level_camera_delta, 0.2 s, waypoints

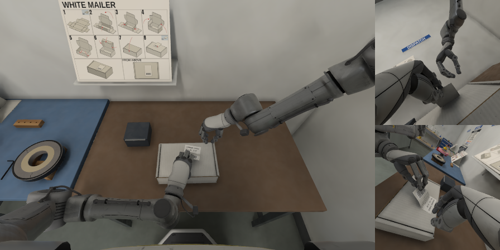R 97 612 397, -2 100 -6, -99 -2 16, 10, tips 16 37 134, 25 64 135, 6 64 135, -12 65 131. L 9 626 319, 20 58 79, -15 81 -56, 0, tips 17 -44 134, 24 -55 135, 6 -54 134, -11 -47 129. Base. Head 0 52. Camera 758, 0 78 62, 100 0 0

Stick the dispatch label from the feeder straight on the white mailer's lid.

R500500499500500501499t500500500i500500500m500500500 L504464524500500500500t496475488i498513494m500510495r500499500 B501500500 E500500
